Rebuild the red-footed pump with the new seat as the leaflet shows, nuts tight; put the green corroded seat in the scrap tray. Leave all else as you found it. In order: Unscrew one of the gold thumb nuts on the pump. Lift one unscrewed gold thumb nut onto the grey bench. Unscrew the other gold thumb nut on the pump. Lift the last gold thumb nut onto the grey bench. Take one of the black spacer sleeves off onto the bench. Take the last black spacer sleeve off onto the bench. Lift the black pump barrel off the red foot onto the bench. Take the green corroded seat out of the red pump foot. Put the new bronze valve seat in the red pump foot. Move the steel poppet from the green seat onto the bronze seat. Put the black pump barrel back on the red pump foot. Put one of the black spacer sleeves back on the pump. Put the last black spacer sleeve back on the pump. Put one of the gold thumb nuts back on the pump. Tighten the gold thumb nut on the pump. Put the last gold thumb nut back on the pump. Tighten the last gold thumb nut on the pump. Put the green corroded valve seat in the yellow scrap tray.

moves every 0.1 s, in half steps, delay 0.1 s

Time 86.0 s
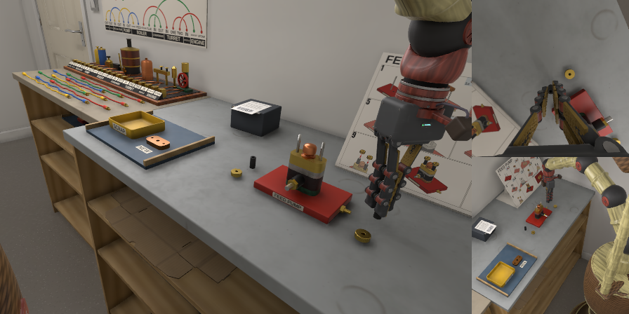C526 R573569354499600500403499475011e491441321

R498514500
hold
hold
hold
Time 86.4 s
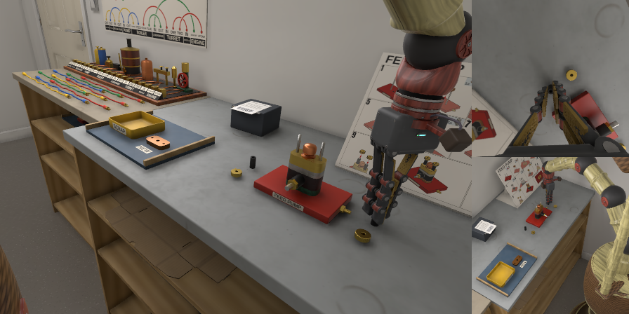C526 R573572355499600500403499475011e492443321

hold
hold
hold
hold
hold
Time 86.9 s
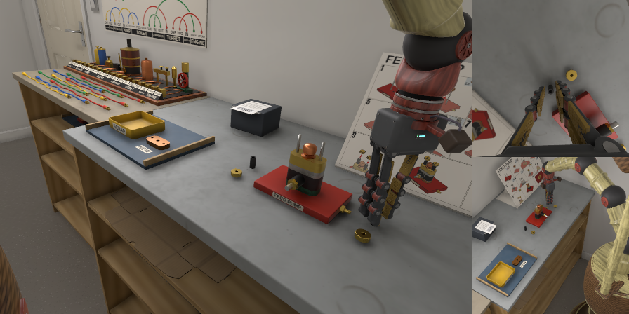C526 R573572355499600500403499475025e492443321

hold
hold
R498496500
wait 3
R498480498
R498456498500500500540
R492420503500506498540
R483394508500514500540
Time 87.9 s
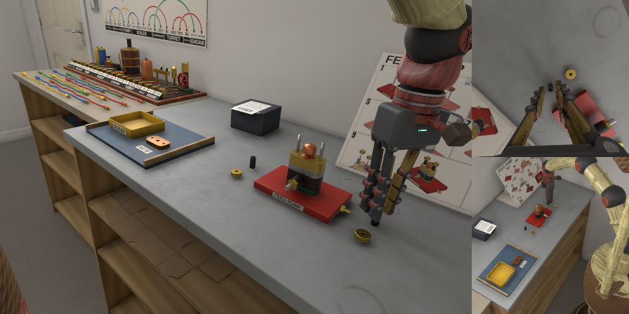C526 R573569355499600500403499475025e491441321

R463382525500534500540
R440390540500554500540
R419414558500574500540
R404440568500588502540
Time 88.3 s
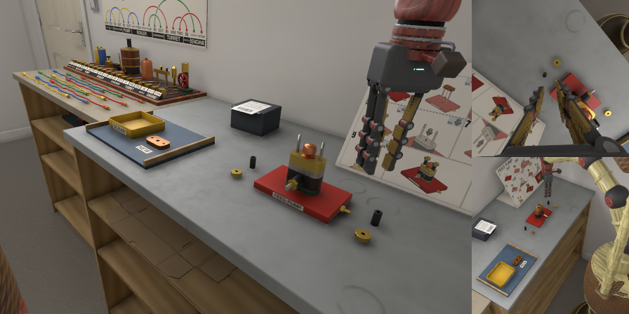C526 R565547360500600500400500498032e481427321

R404470568500590502540
R415490561500580502536
R442512539500554502500
R472522518500528502500
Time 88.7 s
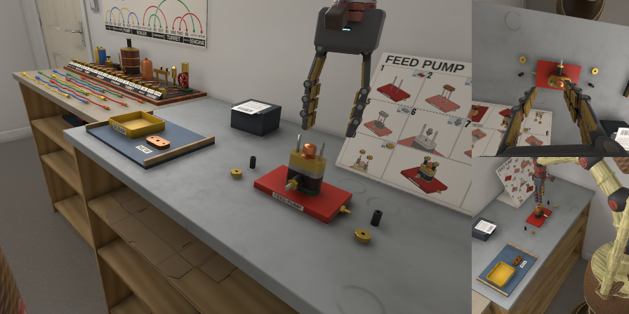C526 R546539374500600500417500556066e468418325

R490516501
R496504499
R498496498502500500500
hold
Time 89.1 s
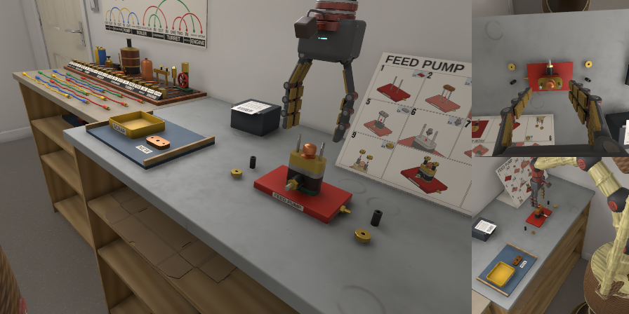C526 R543543376499600500425500566084e467419327

hold
R500512496
R500532496
R500560496
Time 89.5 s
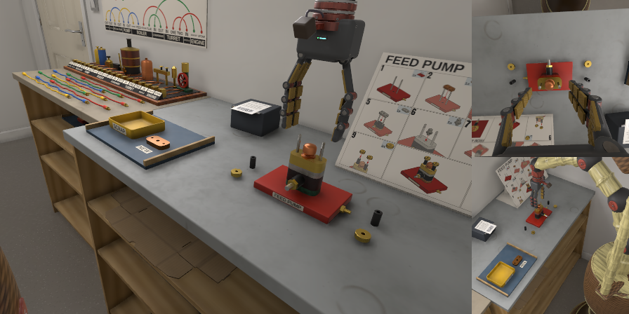C526 R543544376500600500425500566084e468419327

R500580498500502500500
R500584498
R500572498
R498550496
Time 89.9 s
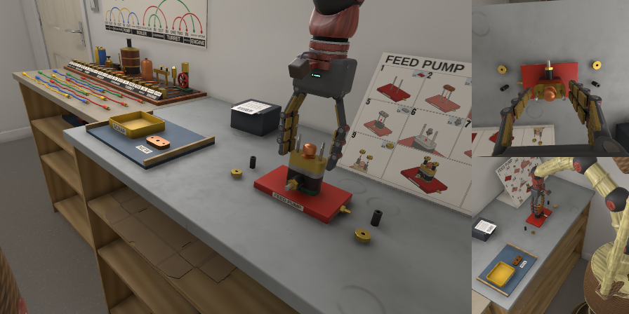C526 R543559376499600499426499567084e473426330

R498530496
R500510498
hold
hold
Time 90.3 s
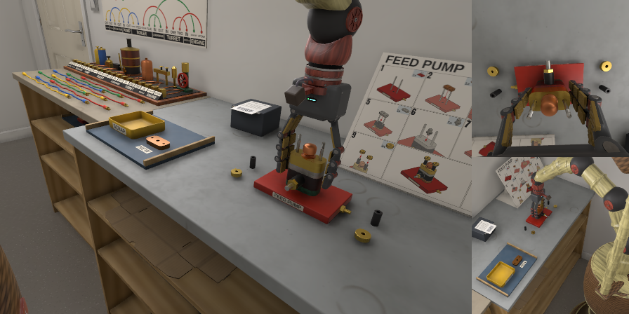C526 R543568376499600500426500567084e475430332

R498496496500500500460
R498496496500500500460
R500496498502500500460
R500496498
hold
R498496496500500500460
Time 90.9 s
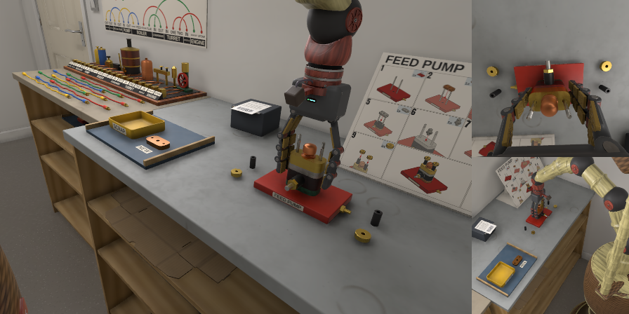C526 R543568376499600500426499567081e475430331

R498496498500500500460
R498498498500500500490
R498498498500500500490
R498498498500500500490
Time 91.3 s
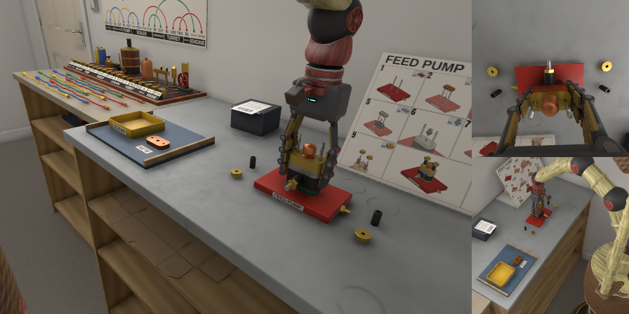C526 R543567376499600500426499567070e475430331

hold
hold
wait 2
R498482498
R498462498
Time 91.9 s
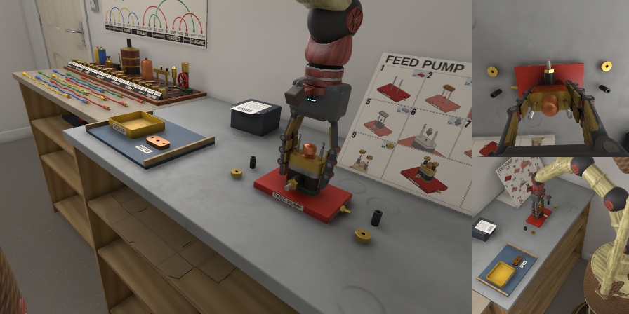C526 R543567376499600500426499567070e475430331

R498434498
R498414498
R498402498
R498402498
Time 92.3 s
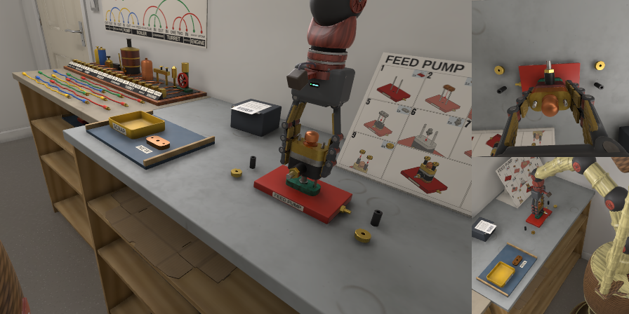C526 R543559376499600500426499567070e472425329

R498406498
R498414496
R491428491
R483448480
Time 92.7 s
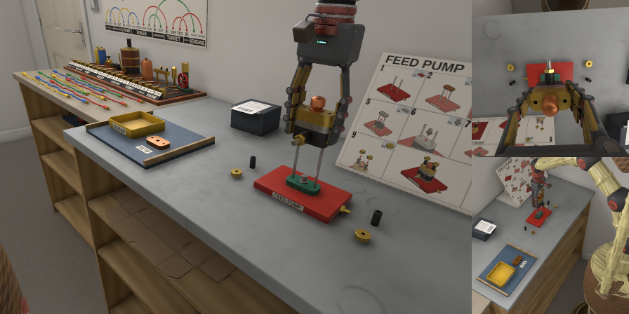C526 R543542376499600500425499567070e467418326

R474484465
R464518454
R460542451
R462548454
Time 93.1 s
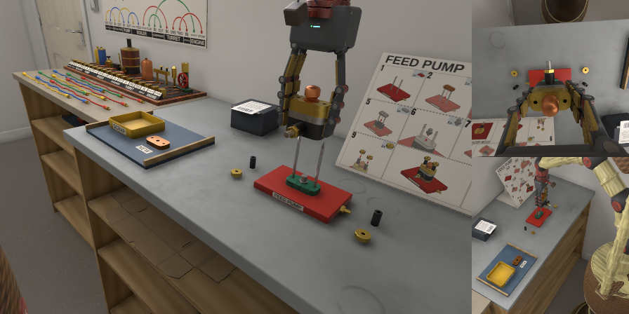C526 R537540370499600500426499567070e462413322

R462550456
R465550458
R467548462
R470548465
